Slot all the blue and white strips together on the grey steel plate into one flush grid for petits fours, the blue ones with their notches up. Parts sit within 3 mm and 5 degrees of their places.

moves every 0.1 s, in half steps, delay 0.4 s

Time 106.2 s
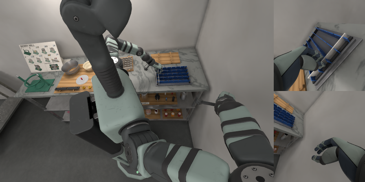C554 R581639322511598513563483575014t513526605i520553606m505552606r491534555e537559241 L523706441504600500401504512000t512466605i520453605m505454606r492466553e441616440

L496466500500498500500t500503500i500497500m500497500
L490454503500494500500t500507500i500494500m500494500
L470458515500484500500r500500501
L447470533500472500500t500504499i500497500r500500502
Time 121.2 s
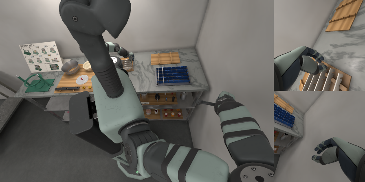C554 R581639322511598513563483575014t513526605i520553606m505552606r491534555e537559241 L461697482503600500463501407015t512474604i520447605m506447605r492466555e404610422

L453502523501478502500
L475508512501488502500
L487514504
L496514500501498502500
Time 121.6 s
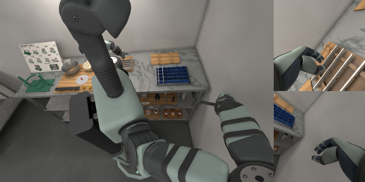C554 R581639322511598513563483576014t513526605i520553606m505552606r491534555e537559241 L440697494501600500495500400015t512474604i520447605m506447605r492466555e403610421

L499510498
L499504498500500500500
hold
hold
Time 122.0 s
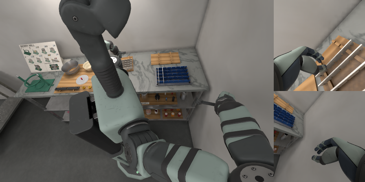C554 R581639322511598513563483575014t513526605i520553606m505552606r491534555e537559241 L433699498500600500506500400015t512474604i520447605m506447605r492466555e404611422

L501504497
L499510498
L499522498
L498530496t500499500i500501500m500501500
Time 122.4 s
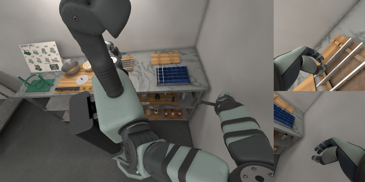C554 R581639322511598513563483575014t513526605i520553606m505552606r491534555e537559241 L433700498500600500506500400015t512474604i520447605m506447605r492466555e405612423

L498526496t500496500i500504500m500504500
L498516496
L501506497t500496500i500505500m500505500
Lt500496500i500505500m500505500
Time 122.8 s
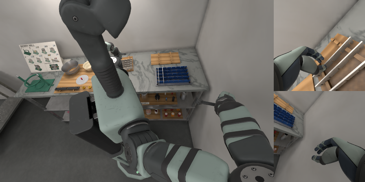C554 R581639322511598513563483575014t513526605i520553606m505552606r491534555e537559241 L433704498500600500506500400015t512474604i520447605m506447605r492466555e407613424

L499498498t500496500i500505500m500505500
Lt500496500i500505500m500505500
Lt500499500i500502500m499500500
Lt501496499i499501499m499501499r500500499
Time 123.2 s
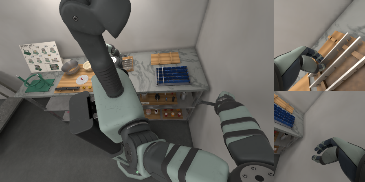C554 R581639322511598513563483575014t513526605i520553606m505552606r491534555e537559241 L434707498500600500506500400006t512470604i520452605m506452605r492466555e408614425

L498498496t501496499r500500498
L498490496t500495499i500502499m500503499r500500497
L499478498t500496499
L499456498r500499499
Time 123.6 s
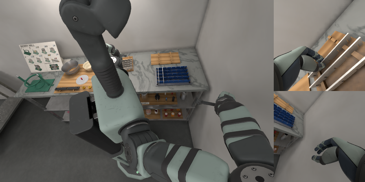C554 R581639322511598513563483575014t513526605i520553606m505552606r491534555e537559241 L434707498500600500506500400001t512469605i520456606m506455606r492466555e408614425

L498442496t500497499
L498448496
L498466496
L499484498m500502500
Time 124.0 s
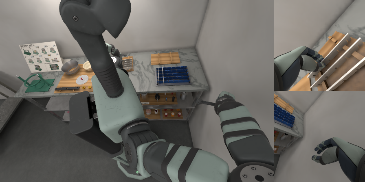C554 R581639322511598513563483575014t513526605i520553606m505552606r491534555e537559241 L434704498500600500506500400000t512468605i520455605m505455605r492466553e406613424

hold
hold
Lm500502499
L500496496
